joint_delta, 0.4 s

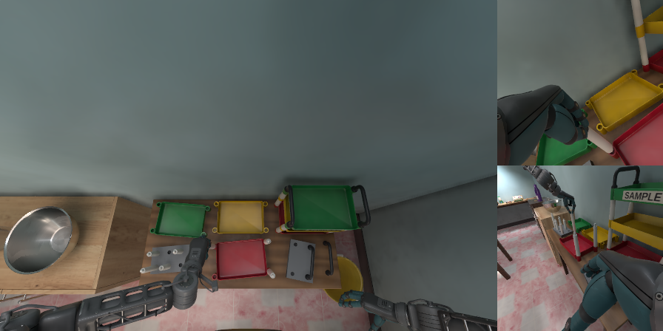R joints 0 79 -94 88 7 37 51, -22 -381 214, -50 36 -78, 69 71 -11, 96, tips 15 -12 123, 21 106 124, 4 106 125, -13 107 122. L joints -4 50 -78 114 -37 -62 100, 204 166 209, 3 -1 -100, -100 0 -3, 1, tips 15 -40 125, 24 -55 126, 6 -57 125, -10 -43 56. Torso joints 660. Base. Head 0 69. Camera 216 0 1078, 36 0 -93, 0 -100 0

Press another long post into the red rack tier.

Rt500500500i500500500m500500500r500500500 L501495501489505507500499t501488496i498508497m500505498r500500500 B500500500 E499500
